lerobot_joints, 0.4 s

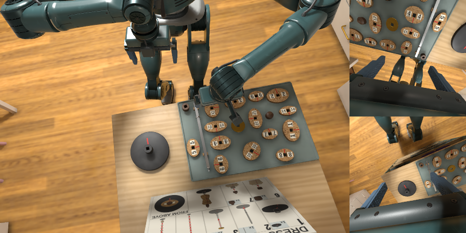R joints 112 19 -84 105 -67 97 -91, 352 -16 293, 0 0 -100, 0 100 0, 110. L joints 106 38 -102 93 -67 93 65, 449 169 198, -21 -3 -98, 20 -98 -1, 110. Torso joints 370. Base. Camera 748 104 900, -33 -9 -94, -2 100 -9
{"right_j1.pos": 111.7, "right_j2.pos": 19.2, "right_j3.pos": -83.8, "right_j4.pos": 105.5, "right_j5.pos": -66.7, "right_j6.pos": 96.9, "right_j7.pos": -91.1, "right_grip.pos": 100, "left_j1.pos": 105.9, "left_j2.pos": 37.9, "left_j3.pos": -102.1, "left_j4.pos": 92.8, "left_j5.pos": -66.8, "left_j6.pos": 93.1, "left_j7.pos": 64.9, "left_grip.pos": 100, "t1.pos": 369.8, "forward.pos": 0.0, "left.pos": 0.0, "turn_left.pos": 0.0}

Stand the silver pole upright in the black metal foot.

{"right_j1.pos": 111.9, "right_j2.pos": 18.9, "right_j3.pos": -83.7, "right_j4.pos": 105.7, "right_j5.pos": -66.4, "right_j6.pos": 96.9, "right_j7.pos": -90.6, "right_grip.pos": 100, "left_j1.pos": 106.1, "left_j2.pos": 38.5, "left_j3.pos": -102.0, "left_j4.pos": 93.6, "left_j5.pos": -66.8, "left_j6.pos": 93.0, "left_j7.pos": 65.1, "left_grip.pos": 100, "t1.pos": 369.9, "forward.pos": 52.7, "left.pos": -30.8, "turn_left.pos": -1.6}
